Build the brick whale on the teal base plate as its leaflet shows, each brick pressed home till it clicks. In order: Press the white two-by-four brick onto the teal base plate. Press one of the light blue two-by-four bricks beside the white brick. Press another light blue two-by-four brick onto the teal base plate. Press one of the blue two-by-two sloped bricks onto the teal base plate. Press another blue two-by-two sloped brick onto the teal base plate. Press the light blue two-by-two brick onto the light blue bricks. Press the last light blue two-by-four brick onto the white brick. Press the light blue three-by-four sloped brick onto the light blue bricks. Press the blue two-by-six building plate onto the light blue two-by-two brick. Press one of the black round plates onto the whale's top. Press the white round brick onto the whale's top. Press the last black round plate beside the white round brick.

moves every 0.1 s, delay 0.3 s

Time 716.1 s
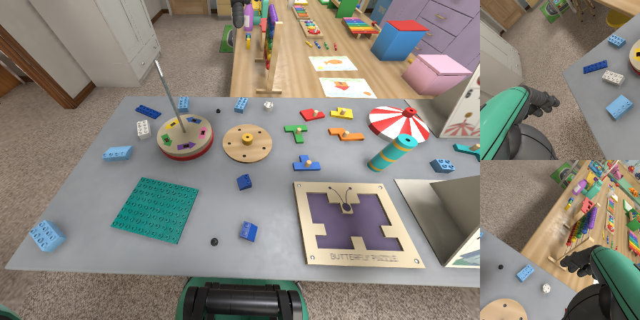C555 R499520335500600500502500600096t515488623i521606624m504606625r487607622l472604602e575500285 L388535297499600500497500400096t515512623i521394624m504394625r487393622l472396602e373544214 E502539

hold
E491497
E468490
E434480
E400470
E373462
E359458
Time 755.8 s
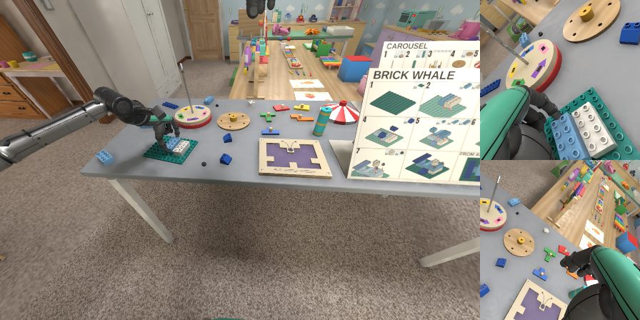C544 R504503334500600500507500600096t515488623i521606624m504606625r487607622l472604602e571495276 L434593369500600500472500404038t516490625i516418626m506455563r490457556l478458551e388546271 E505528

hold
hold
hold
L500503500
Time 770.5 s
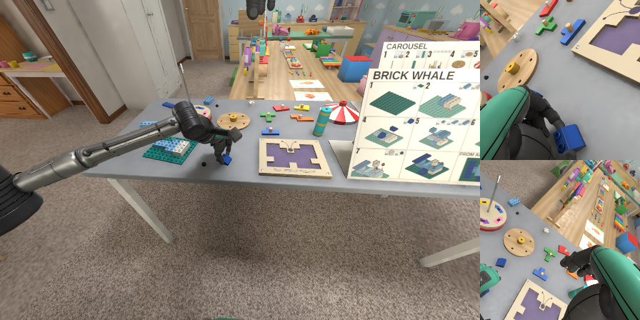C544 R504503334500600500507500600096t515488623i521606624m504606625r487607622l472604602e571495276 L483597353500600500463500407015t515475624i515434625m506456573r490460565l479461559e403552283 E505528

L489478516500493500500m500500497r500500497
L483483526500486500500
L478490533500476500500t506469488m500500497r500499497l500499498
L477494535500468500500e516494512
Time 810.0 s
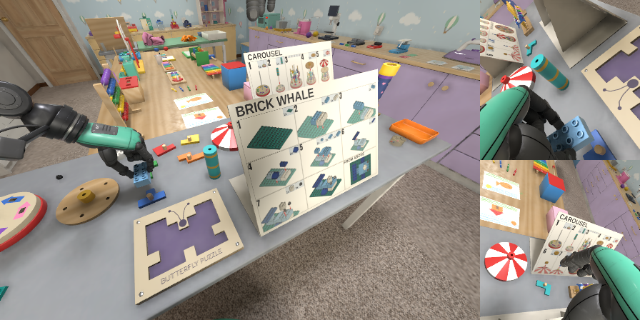C544 R504503334500600500507500600096t515488623i521606624m504606625r487607622l472604602e571495276 L437576319500600500406500465014t515474624i515434625m507455562r490458556l478458551e372536239 E505528

L520497495499514501500
L509498498
L502499500500501500500t502468487r500499499
hold
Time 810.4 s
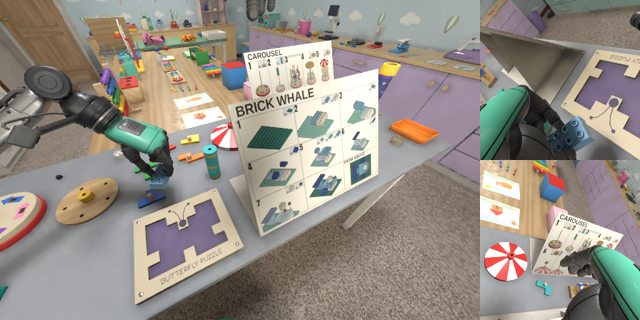C544 R504503334500600500507500600096t515488623i521606624m504606625r487607622l472604602e571495276 L451574316500600500400500505014t515474624i515434625m507455562r490458556l478458551e381555257 E505528

hold
B499501501
B498505503
L499500499 B495511506
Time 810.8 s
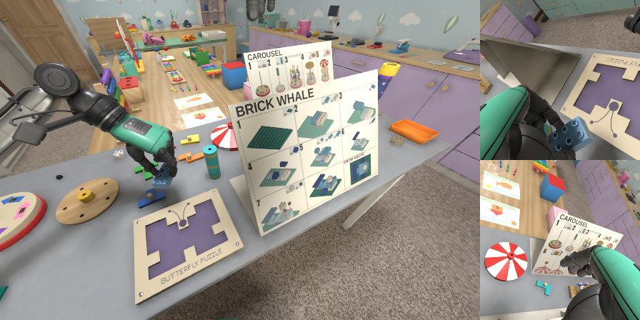C544 R504503334500600500507500600096t515488623i521606624m504606625r487607622l472604602e571495276 L452574316500600500400500508014t514474624i515434625m507455562r490457556l478458551e384557260 E505528

B492517510
B488522514
B486528517
B483533519
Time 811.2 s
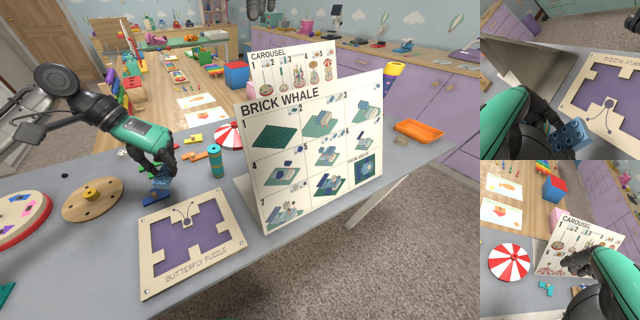C544 R504504334500600500507500600096t515488623i521606624m504606625r487607622l472604602e571495276 L452574316499600500400499508014t514474624i515434625m507455562r490457556l478458551e384557260 E505528

B481537522
B479540525
B477544527
B475547528
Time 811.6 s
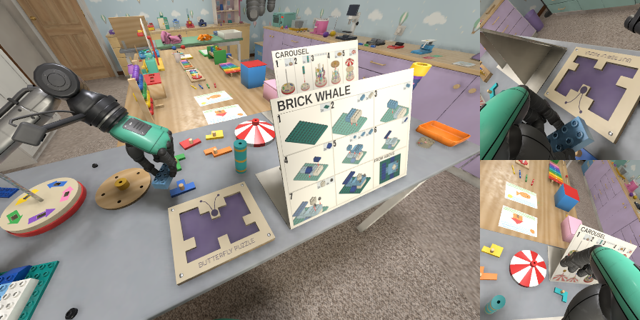C544 R504504334500600500507500600096t515488623i521606624m504606625r487607622l472604602e573495277 L452574316500600500400500507014t514474624i515434625m507455562r490457556l478458551e385557261 E505528

B474550530
B474551531
B473552531
B473551531
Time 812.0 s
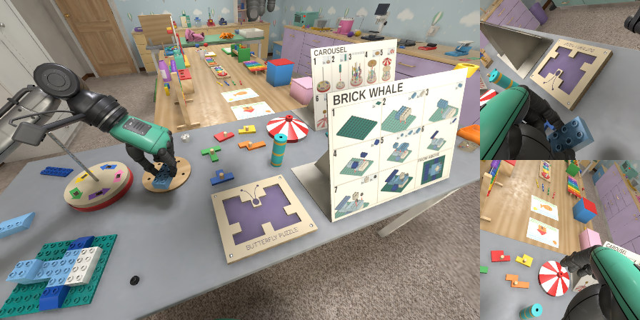C544 R504504334500600500507500600096t515488623i521606624m504606625r487607622l472604602e574495277 L452574316500600500400500507014t514474624i515434625m507455562r490457556l478458551e387557261 E505528

B473551531
B474550531
B475548529
B476545527
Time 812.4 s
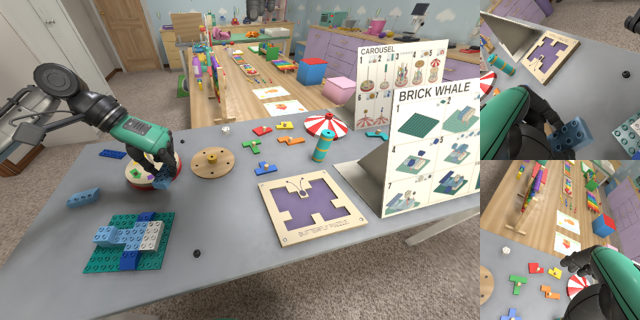C544 R504504334500600500507500600096t515488623i521606624m504606625r487607622l472604602e574495277 L452574316500600500400500507014t514474624i515434625m507455562r490457556l478458551e387557262 E505528

B478542525
B480538523
B483534521
B485529518
